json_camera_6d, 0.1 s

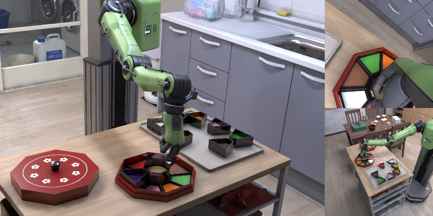R 7 135 1481, -43 63 65, 30 78 -55, 17, tips 15 31 125, 24 63 125, 7 62 126, -10 40 66. Base. Camera 788, 5 -92 -39
{"arm": {"position": [0.007, 0.135, 1.481], "rotation": [0.853, 0.042, 0.520, 0.299, 0.777, -0.553], "gripper": 0.017, "thumb": [0.015, 0.031, 0.125], "index": [0.024, 0.063, 0.125], "middle": [0.007, 0.062, 0.126], "ring": [-0.010, 0.040, 0.066]}, "base": [0.000, 0.000, 0.000]}

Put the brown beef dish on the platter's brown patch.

{"arm": {"position": [0.027, 0.127, 1.499], "rotation": [0.678, -0.075, 0.731, 0.487, 0.791, -0.370], "gripper": 0.016, "thumb": [0.015, 0.030, 0.124], "index": [0.024, 0.062, 0.125], "middle": [0.007, 0.062, 0.126], "ring": [-0.010, 0.040, 0.066]}, "base": [0.000, 0.000, 0.000]}
